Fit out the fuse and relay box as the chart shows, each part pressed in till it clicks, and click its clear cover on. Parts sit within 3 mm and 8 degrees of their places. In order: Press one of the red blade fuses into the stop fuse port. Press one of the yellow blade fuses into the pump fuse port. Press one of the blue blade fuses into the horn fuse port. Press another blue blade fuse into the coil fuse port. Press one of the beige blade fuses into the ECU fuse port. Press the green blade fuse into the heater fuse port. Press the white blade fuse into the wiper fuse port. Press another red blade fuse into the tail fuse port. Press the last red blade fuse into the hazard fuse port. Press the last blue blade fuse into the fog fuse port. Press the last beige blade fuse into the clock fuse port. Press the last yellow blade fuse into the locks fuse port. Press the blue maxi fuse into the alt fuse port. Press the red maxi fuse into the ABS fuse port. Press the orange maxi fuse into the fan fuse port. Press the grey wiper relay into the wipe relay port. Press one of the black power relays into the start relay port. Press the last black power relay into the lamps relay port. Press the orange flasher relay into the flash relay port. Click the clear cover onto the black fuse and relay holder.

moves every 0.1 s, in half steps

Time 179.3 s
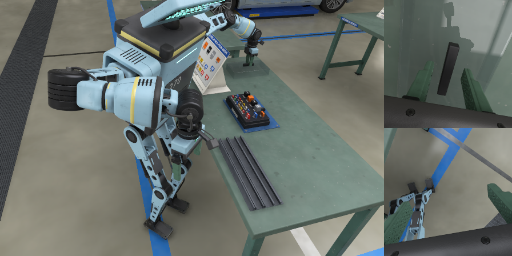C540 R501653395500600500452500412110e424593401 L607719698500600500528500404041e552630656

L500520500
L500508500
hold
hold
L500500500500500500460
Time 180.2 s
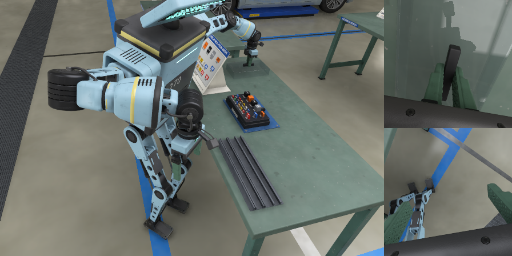C540 R501653395500600500452500412110e424593401 L607720698500600500528500404014e553632655

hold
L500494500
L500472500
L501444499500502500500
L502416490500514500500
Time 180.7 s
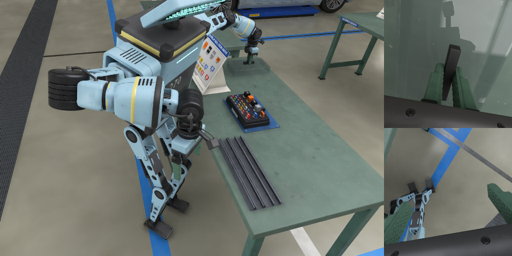C540 R501652395500600500452500412110e424593401 L608714698500600500527500404015e550628657

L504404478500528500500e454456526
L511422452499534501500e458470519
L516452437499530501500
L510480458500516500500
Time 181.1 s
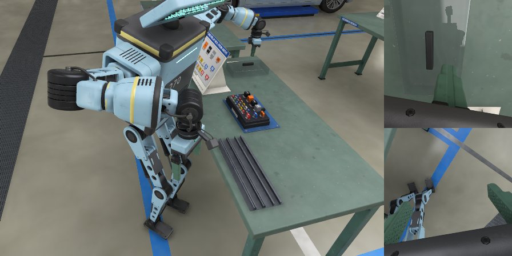C540 R501653395500600500452500412110e424593401 L609697689500600501505501400000e541620661

hold
hold
L496510520500494500540
L493522539500486500500
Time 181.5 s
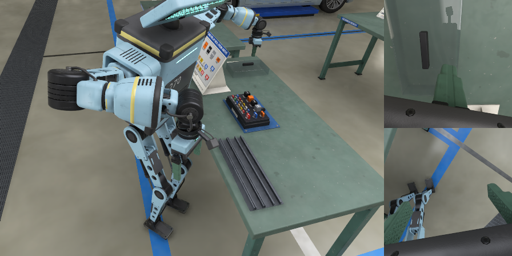C540 R501652395500600500452500412110e424593401 L609698689500600501505501400000e541620661

L491538552499480501500
L489548553499476501500
L493548539500478500500
L496540522501486499500
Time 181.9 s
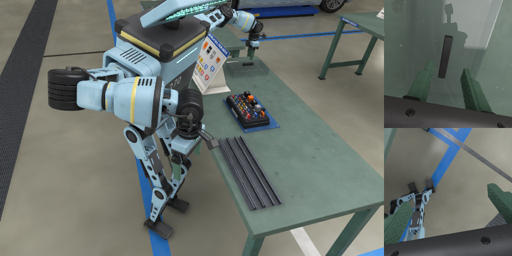C540 R501652395500600500452500412110e424593401 L608707699500600500521500402040e548626658

L497524508501492499500
L499506501
L500500500500500500500
hold
